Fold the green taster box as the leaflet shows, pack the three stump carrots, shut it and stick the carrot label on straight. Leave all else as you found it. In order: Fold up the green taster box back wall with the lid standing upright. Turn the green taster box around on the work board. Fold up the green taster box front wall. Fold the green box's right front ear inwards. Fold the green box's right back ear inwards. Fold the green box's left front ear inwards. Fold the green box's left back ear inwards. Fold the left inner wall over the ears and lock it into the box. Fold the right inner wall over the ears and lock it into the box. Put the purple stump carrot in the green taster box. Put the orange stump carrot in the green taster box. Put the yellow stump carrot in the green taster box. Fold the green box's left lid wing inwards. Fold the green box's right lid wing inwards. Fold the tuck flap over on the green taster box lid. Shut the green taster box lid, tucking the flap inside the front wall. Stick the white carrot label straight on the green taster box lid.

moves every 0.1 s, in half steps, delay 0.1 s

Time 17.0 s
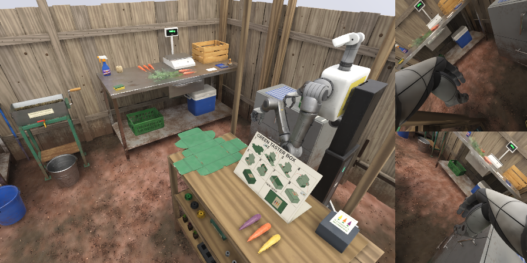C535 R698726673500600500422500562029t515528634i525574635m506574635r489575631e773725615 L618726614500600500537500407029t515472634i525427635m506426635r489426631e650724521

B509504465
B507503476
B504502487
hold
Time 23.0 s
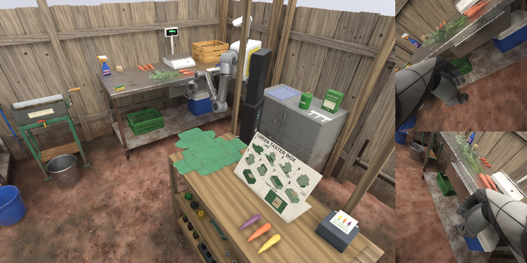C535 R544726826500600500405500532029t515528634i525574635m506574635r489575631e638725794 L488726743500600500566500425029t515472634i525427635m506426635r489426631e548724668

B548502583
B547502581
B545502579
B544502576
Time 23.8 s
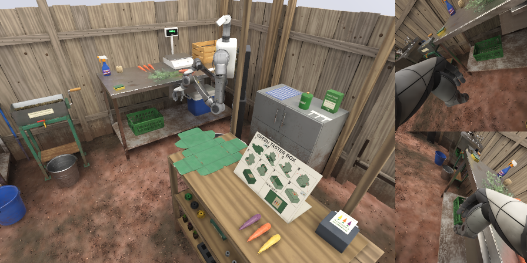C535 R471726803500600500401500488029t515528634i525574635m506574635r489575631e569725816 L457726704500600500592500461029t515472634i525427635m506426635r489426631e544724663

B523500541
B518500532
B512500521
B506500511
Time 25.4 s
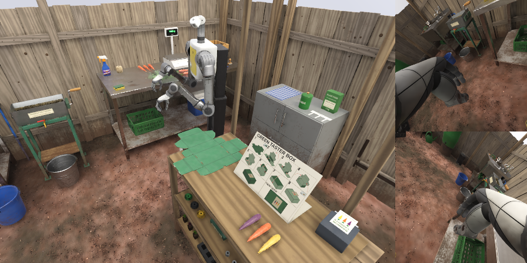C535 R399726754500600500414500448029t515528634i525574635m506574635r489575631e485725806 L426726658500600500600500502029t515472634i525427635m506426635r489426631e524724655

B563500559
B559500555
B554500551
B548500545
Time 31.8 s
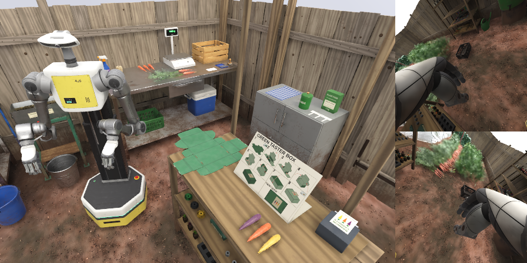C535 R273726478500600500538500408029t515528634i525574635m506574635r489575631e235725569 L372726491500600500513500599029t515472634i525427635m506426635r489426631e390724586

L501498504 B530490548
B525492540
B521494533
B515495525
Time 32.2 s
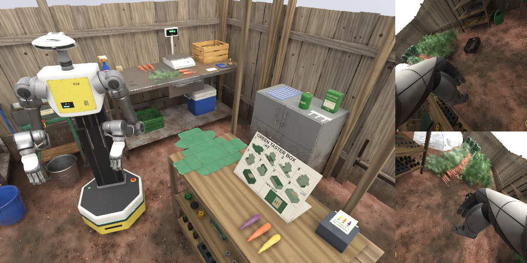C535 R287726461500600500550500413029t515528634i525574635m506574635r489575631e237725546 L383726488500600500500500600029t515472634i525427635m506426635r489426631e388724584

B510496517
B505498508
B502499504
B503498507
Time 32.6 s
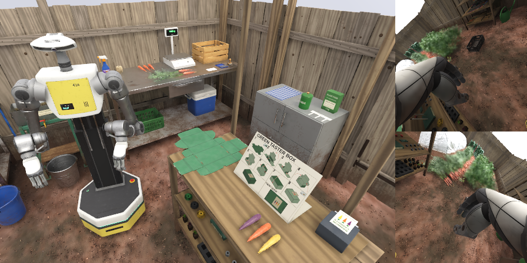C535 R292726457500600500554500416029t515528634i525574635m506574635r489575631e239725537 L387726487500600500495500600029t515472634i525427635m506426635r489426631e387724584

B506495515
B509492523
B512489530
B515487537
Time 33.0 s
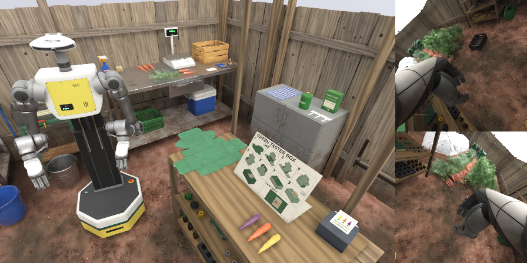C535 R296726453500600500558500419029t515528634i525574635m506574635r489575631e240725531 L390726488500600500490500600029t515472634i525427635m506426635r489426631e386724584

B518485543
B521483550
B523481555
B525479561
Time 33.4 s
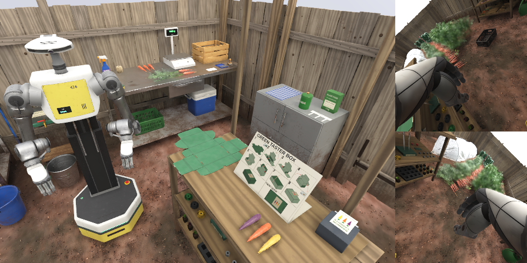C535 R309726443500600500568500427029t515528634i525574635m506574635r489575631e242725514 L397726490500600500477500597029t515472634i525427635m506426635r489426631e381724585

B528478566
B530477571
B532475576
B533474578
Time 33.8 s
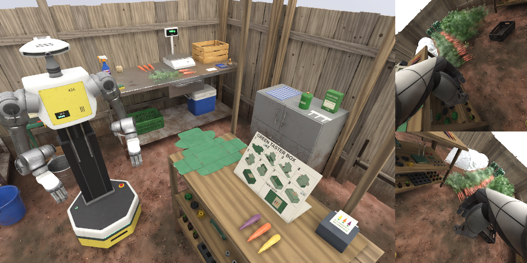C535 R330726431500600500582500442029t515528634i525574635m506574635r489575631e250725489 L407726495500600500458500591029t515472634i525427635m506426635r489426631e373724585

B534474581
B535473583
B536472585
B536472586
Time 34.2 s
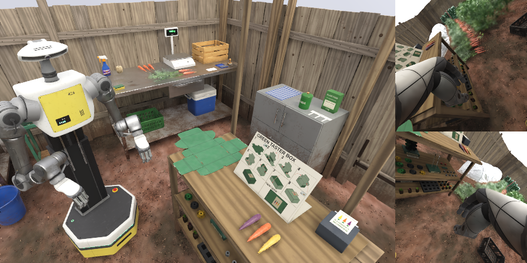C535 R359726424500600500593500463029t515528634i525574635m506574635r489575631e267725461 L418726504500600500438500578029t515472634i525427635m506426635r489426631e363724583

B536472587
B536472586
B536473585
B535473582
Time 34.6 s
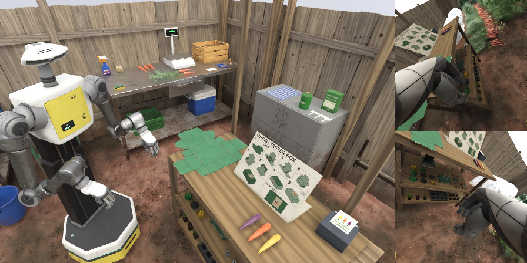C535 R390726423500600500599500488029t515528634i525574635m506574635r489575631e291725436 L427726516500600500420500560029t515472634i525427635m506426635r489426631e354724578

B534474580
B533474578
B531476575
B530477571
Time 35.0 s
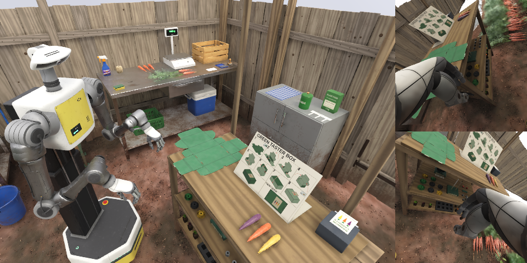C535 R418726430500600500599500512029t515528634i525574635m506574635r489575631e319725419 L432726529500600500408500540029t515472634i525427635m506426635r489426631e346724572

B528478566
B525479561
B522481555
B520484549
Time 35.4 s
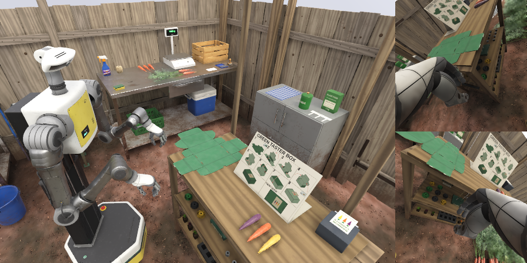C535 R439726440500600500595500530029t515528634i525574635m506574635r489575631e345725410 L434726539500600500402500521029t515472634i525427635m506426635r489426631e341724565

B518486543
B515488536
B512490529
B509492522
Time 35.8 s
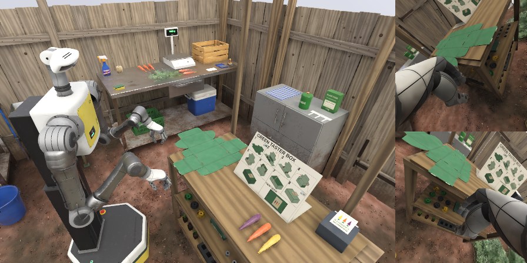C535 R451726448500600500591500542029t515528634i525574635m506574635r489575631e363725407 L434726547500600500400500509029t515472634i525427635m506426635r489426631e339724561

B506495514
B502497507
hold
hold
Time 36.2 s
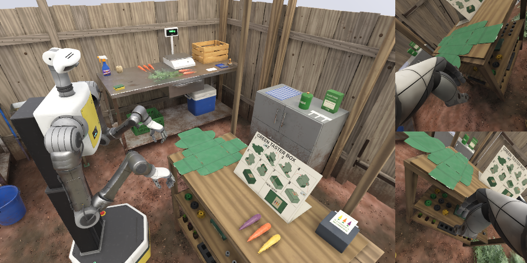C535 R454726451500600500589500545029t515528634i525574635m506574635r489575631e369725407 L434726549500600500400500506029t515472634i525427635m506426635r489426631e338724559

hold
hold
hold
Lt499504501i501493500m500498500
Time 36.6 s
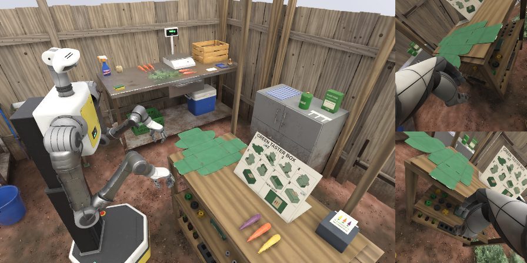C535 R454726451500600500589500545029t515528634i525574635m506574635r489575631e369725407 L434726549500600500400500506029t515472634i525427635m506426635r489426631e338724559

Lt496522502i501472498m500483500r500492500
Lt493547494i501452490m501459494r500470498
Lt492558483i500442479m500447486r500451490
Lt494546479i499460480m500450478r500447482
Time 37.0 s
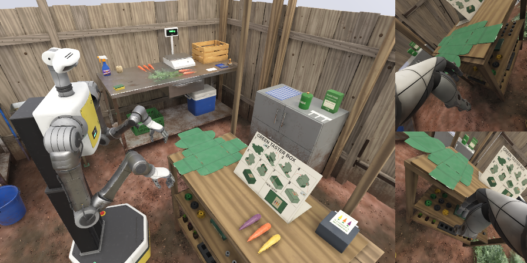C535 R454726451500600500589500545029t515528634i525574635m506574635r489575631e369725407 L433726549500600500400500506092t510503634i526391631m507399633r489408631e338724559

Lt497526484i499478486r500459479
Li499492493m500484489
Li500496497r500490492
Li500498498
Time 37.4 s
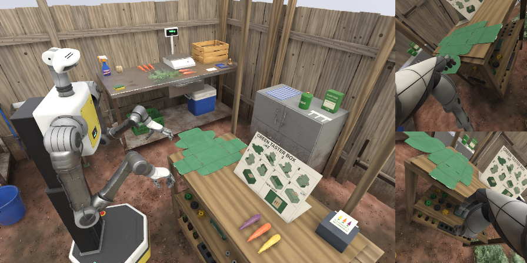C535 R454726451500600500589500545029t515528634i525574635m506574635r489575631e369725407 L434726549500600500400500506104t506535620i525359613m507358613r489359610e338724559

Lt500502497
hold
R515494517504490497500 L505502526497510494500
R542488541511476494500 L515504560494524489500
R559484556515468491500 L520506586493532483500
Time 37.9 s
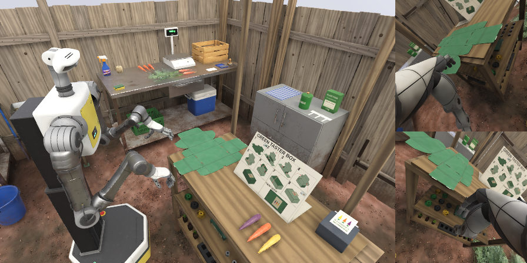C535 R455725452501600501588499547029t515528634i525574635m506574635r489575631e371725407 L434726550501600499400501508104t506539615i525358612m507357612r489357608e337724561

R564482559517468491500 L523508591492532481500
R562482560517468491500 L521506592490532481500
R562482558516466489500 L521504590490534481500e483458585
R561482556516466489500 L523504589492534479500e494458576
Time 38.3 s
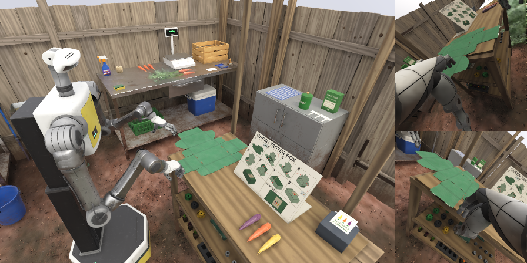C535 R469722465505599512574488566029t515528634i525574635m506574635r489575631e385723406 L440728568512599492406514531104t506539614i525358612m507357612r489357608e331717580

R563484555519468490500 L525504591492532479500e504456575
R564484557519468490500 L523506591490532481500e517456570
R564482557518466488500 L523506591491532483500e532460561
R563482555516466489500 L525506589493532483500
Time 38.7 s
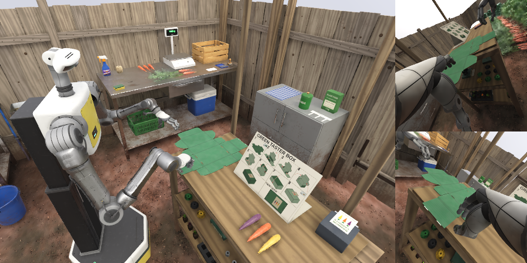C535 R482719478507597525555476580029t515528634i525574635m506574635r489575631e401719407 L445729587522596482420528552104t506539614i525358612m507357612r489357608e332707596

R565484555517468491500e575468523 L524504585492532481500
R565484555517468491500e577464528 L515500560493522487500
R564482557519468490500e579458532
R563482555518468488500e582450536 L498498500
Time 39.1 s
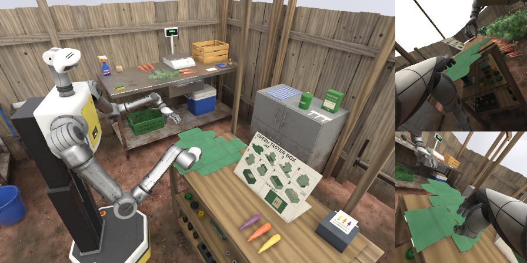C535 R496716491505593537533464587029t515528634i525574635m506574635r489575631e417712411 L450731604528591471436541565104t506539614i525358612m507357612r489357608e342700605

R563482555518468488500e581444544 L497496494502500500500
R566482557517466491500e586434555
R566484557515468491500e587422565
R547486542511478492500e562438549
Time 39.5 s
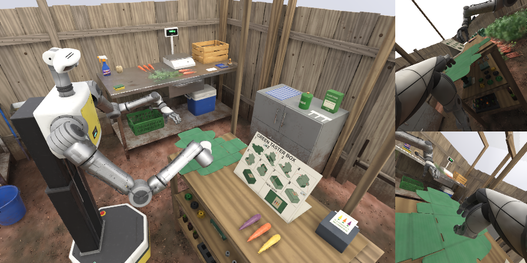C535 R510713503501587549508451587029t515528634i525574635m506574635r489575631e434700419 L450730604528591471437541566104t506539614i525358612m507357612r489357608e342700606

R517490517505490495500
hold
hold
hold
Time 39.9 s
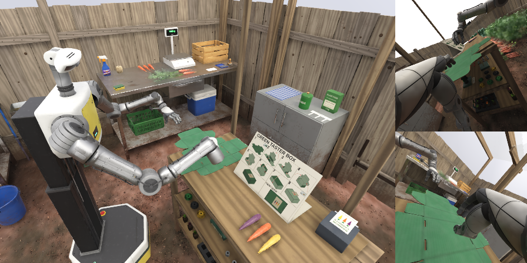C535 R516711509498585553497447585029t515528634i525574635m506574635r489575631e442692425 L451731604528591471437541566104t506539614i525358612m507357612r489357608e342700606

R500500498
hold
R500500498 L500498498
L499498496
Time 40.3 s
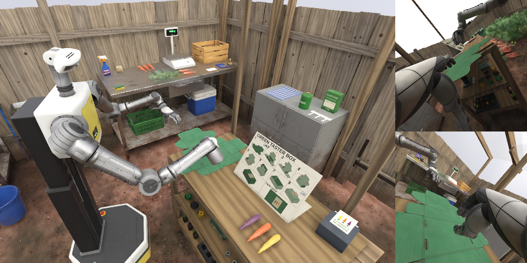C535 R516711509498585553497447585029t515528634i525574635m506574635r489575631e442692425 L451731604528591471437541566104t506539614i525358612m507357612r489357608e342700606

hold
hold
hold
Le500488512
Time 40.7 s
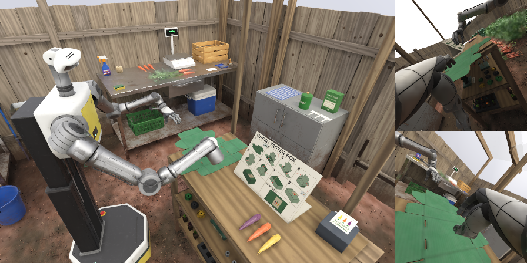C535 R516711509499585553497447585029t515528634i525574635m506574635r489575631e442692425 L451731604528591471437541566104t506539614i525358612m507357612r489357608e342700605

Le493470530
Le489458541
Le492460536
hold
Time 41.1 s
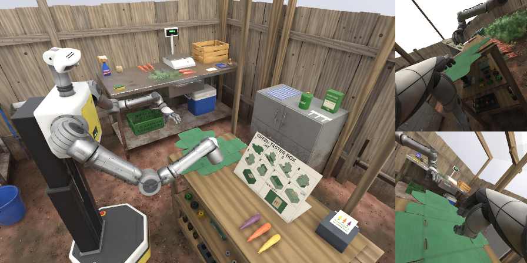C535 R516711509499585553497447585029t515528634i525574635m506574635r489575631e442692425 L451731604528592471437540566104t506539614i525358612m507357612r489357608e340695611

hold
hold
hold
R499522496 L504534497493500493500
R501548496502502500500 L507570497485502486500
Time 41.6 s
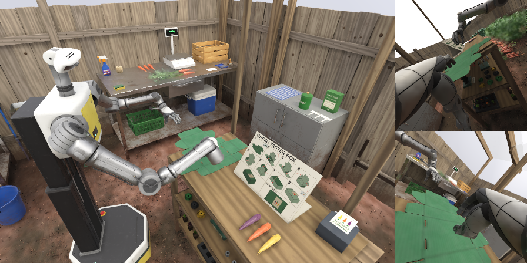C535 R516711509499585553497447585029t515528634i525574635m506574635r489575631e442692425 L451731604528591471437541566104t506539614i525358612m507357612r489357608e339692613

R501562496 L509588496483502483500
R501560496 L511586496483500483500
R501552496 L509586492485500485500
R499544496 L508586488487500486500
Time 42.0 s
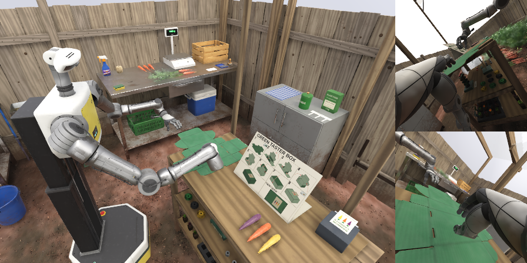C535 R517723509499585553498447584029t515528634i525574635m506574635r489575631e441694427 L453747603538583460443555561104t506539614i525358612m507357612r489357608e346701604

R499534496 L508586488488500488500
R497526496 L513578483490500490500
R498522498t500498501 L531548462495500493500
R496526501t499495502 L552512441
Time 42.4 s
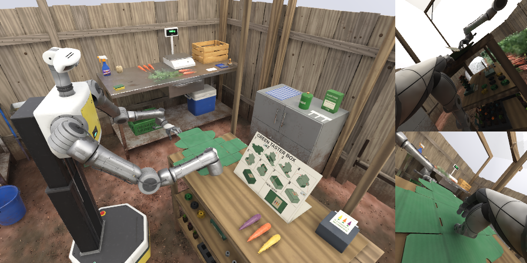C535 R517730508499584554498446584025t516532633i525574635m506574635r489575631e441694428 L456765601546575451449567555104t506539614i525358612m507357612r489357608e360706597

R496524503t498490503 L552476441e505512485
R494520503500500502500t497486504 L542448451503498504500
Rt497482504 L525426469
Rt496479504 L516410477
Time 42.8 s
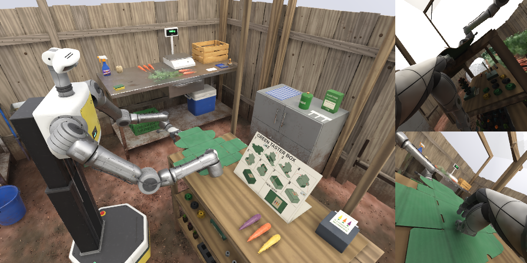C535 R517732507499585553498447584017t517540631i525574635m506574635r489575631e441693429 L466762589546575452449567555104t506539614i525358612m507357612r489357608e362708593

Rt496476505 L515406473500500502500
Rt495474504 L522410463502500502500
Rt495473504 L528416452505500503500
Rt495471504 L532422445505500505500
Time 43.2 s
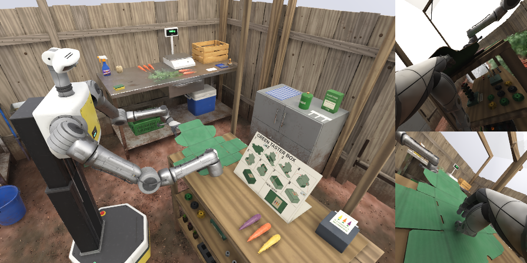C535 R517731508499585553498447585020t517538632i525574635m506574635r489575631e441693429 L470743583545576453448565555104t506539614i525358612m507357612r489357608e356707596

Rt495470504 L535428438507500507500m500500499
Rt494468504 L540434433507500507500
Rt494467503 L543446427510502508500
R496524501t494466502 L546456420512502510500
